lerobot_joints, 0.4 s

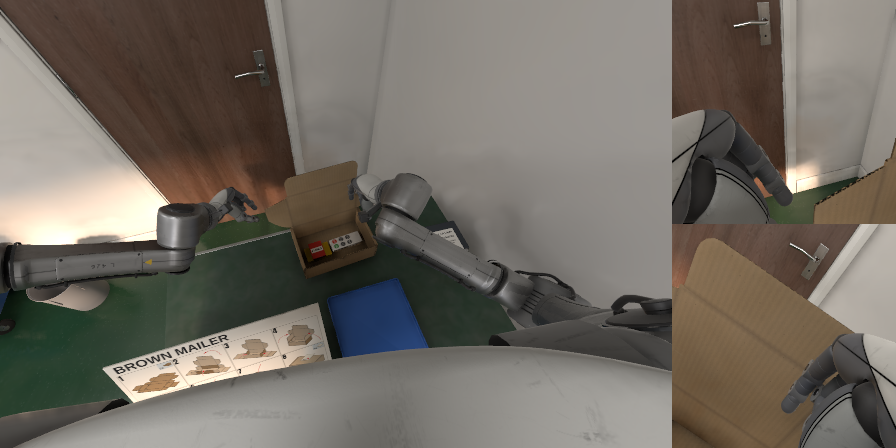R joints 15 33 -42 124 8 -72 46, 546 -135 236, 10 10 -99, 96 25 13, 39, tips 12 12 134, 17 89 136, 7 47 80, -11 43 71. L joints 49 61 -93 112 -9 -38 138, 584 156 217, 10 -53 -85, -99 -15 -2, 12, tips 15 -30 135, 17 -71 136, 7 -47 80, -11 -44 71. Torso joints 927. Base. Head -9 57. Camera 124 -10 832, 53 -8 -84, -15 -99 0
{"right_j1.pos": 14.6, "right_j2.pos": 33.3, "right_j3.pos": -42.3, "right_j4.pos": 123.9, "right_j5.pos": 8.1, "right_j6.pos": -72.0, "right_j7.pos": 45.6, "right_grip.pos": 38, "right_thumb_x.pos": 12.3, "right_thumb_y.pos": 12.3, "right_thumb_z.pos": 133.9, "right_index_x.pos": 16.6, "right_index_y.pos": 88.7, "right_index_z.pos": 135.6, "right_middle_x.pos": 7.0, "right_middle_y.pos": 47.0, "right_middle_z.pos": 80.1, "right_ring_x.pos": -11.0, "right_ring_y.pos": 43.1, "right_ring_z.pos": 71.0, "left_j1.pos": 48.8, "left_j2.pos": 61.2, "left_j3.pos": -92.9, "left_j4.pos": 111.8, "left_j5.pos": -8.7, "left_j6.pos": -37.6, "left_j7.pos": 138.1, "left_grip.pos": 12, "left_thumb_x.pos": 15.2, "left_thumb_y.pos": -30.4, "left_thumb_z.pos": 134.7, "left_index_x.pos": 16.5, "left_index_y.pos": -71.0, "left_index_z.pos": 135.8, "left_middle_x.pos": 6.8, "left_middle_y.pos": -47.1, "left_middle_z.pos": 80.3, "left_ring_x.pos": -10.9, "left_ring_y.pos": -43.7, "left_ring_z.pos": 71.0, "t1.pos": 927.4, "forward.pos": 0.0, "left.pos": 0.0, "turn_left.pos": 0.0, "pan.pos": -8.6, "tilt.pos": 57.4}

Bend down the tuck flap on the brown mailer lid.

{"right_j1.pos": 20.8, "right_j2.pos": 35.4, "right_j3.pos": -37.3, "right_j4.pos": 130.2, "right_j5.pos": 15.6, "right_j6.pos": -74.5, "right_j7.pos": 45.8, "right_grip.pos": 38, "right_thumb_x.pos": 12.5, "right_thumb_y.pos": 12.4, "right_thumb_z.pos": 133.9, "right_index_x.pos": 16.7, "right_index_y.pos": 88.8, "right_index_z.pos": 135.6, "right_middle_x.pos": 7.0, "right_middle_y.pos": 47.0, "right_middle_z.pos": 80.2, "right_ring_x.pos": -10.9, "right_ring_y.pos": 43.2, "right_ring_z.pos": 70.6, "left_j1.pos": 48.0, "left_j2.pos": 60.6, "left_j3.pos": -91.6, "left_j4.pos": 111.4, "left_j5.pos": -7.8, "left_j6.pos": -38.4, "left_j7.pos": 140.1, "left_grip.pos": 12, "left_thumb_x.pos": 15.1, "left_thumb_y.pos": -29.5, "left_thumb_z.pos": 134.7, "left_index_x.pos": 16.1, "left_index_y.pos": -71.3, "left_index_z.pos": 135.7, "left_middle_x.pos": 6.7, "left_middle_y.pos": -47.1, "left_middle_z.pos": 80.9, "left_ring_x.pos": -10.9, "left_ring_y.pos": -43.4, "left_ring_z.pos": 70.4, "t1.pos": 927.0, "forward.pos": 0.0, "left.pos": 0.0, "turn_left.pos": 0.0, "pan.pos": -8.7, "tilt.pos": 57.3}
